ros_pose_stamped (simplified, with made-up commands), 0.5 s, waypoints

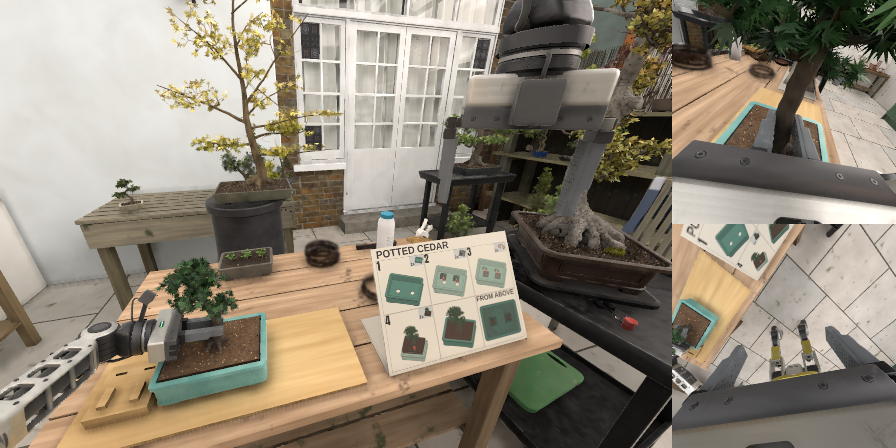R 455 -37 485, 0 0 -100, 0 -100 0, 110. L 443 452 127, 68 -72 -16, -72 -69 4, 22. Base. Camera 127 35 569, 86 34 -39, 37 -93 0
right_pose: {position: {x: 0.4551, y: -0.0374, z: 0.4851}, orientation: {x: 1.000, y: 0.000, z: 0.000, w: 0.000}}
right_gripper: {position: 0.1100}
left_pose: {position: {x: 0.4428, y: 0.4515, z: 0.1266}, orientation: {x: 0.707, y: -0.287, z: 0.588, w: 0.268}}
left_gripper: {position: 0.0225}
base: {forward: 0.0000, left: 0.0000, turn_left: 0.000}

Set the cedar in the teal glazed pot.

right_pose: {position: {x: 0.4544, y: -0.0381, z: 0.4854}, orientation: {x: 1.000, y: 0.000, z: 0.000, w: 0.000}}
left_pose: {position: {x: 0.4432, y: 0.4512, z: 0.1232}, orientation: {x: 0.706, y: -0.287, z: 0.589, w: 0.268}}
left_gripper: {position: 0.0005}
base: {forward: -0.0002, left: -0.0002, turn_left: 0.000}
